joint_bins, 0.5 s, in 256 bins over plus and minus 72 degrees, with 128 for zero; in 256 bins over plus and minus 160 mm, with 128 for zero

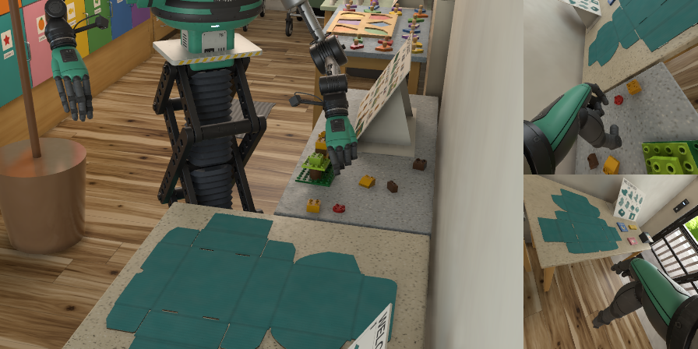R joints 8 141 -50 128 38 5 83, 330 -460 266, 0 0 -100, 100 0 0, 96, tips 15 -12 123, 21 106 124, 4 106 125, -13 107 122, -28 104 102. L joints 25 22 -34 90 21 -61 5, 538 120 75, 5 11 -99, -90 44 0, 27, tips 16 -18 108, 16 -76 107, 6 -43 74, -10 -40 65, -21 -39 59. Torso joints 336. Base. Camera 1891 -763 843, -81 40 -44, 44 90 2

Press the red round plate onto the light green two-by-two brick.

128 128 128 128 128 128 128 255 128 128 128 128 128 128 128 128 128 128 128 128 128 128 128 152 118 118 78 174 148 57 70 128 128 128 128 129 128 128 128 129 128 128 128 128 128 129 128 128 128 128
